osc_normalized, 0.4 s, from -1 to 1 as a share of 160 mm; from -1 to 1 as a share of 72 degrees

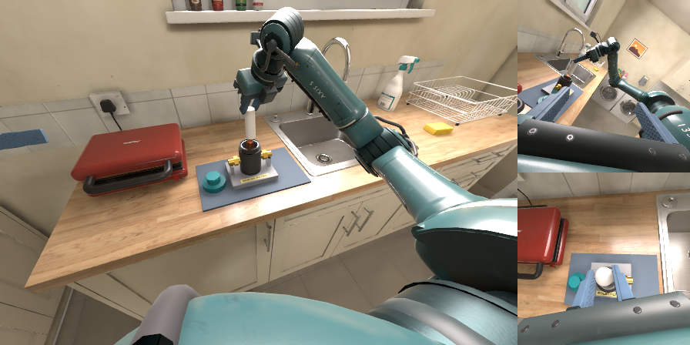R 579 -191 250, 56 12 -82, 21 -98 0, 28. L 399 184 335, 11 -99 -7, -92 -13 37, 110. Camera 107 -31 461, 69 -27 -67, -37 -93 0

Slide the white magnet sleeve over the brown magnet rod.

[-0.006, 0.010, -0.022, 0.000, 0.000, 0.000, 0.67, 0.000, 0.000, 0.000, 0.000, 0.000, 0.000, -1.00]
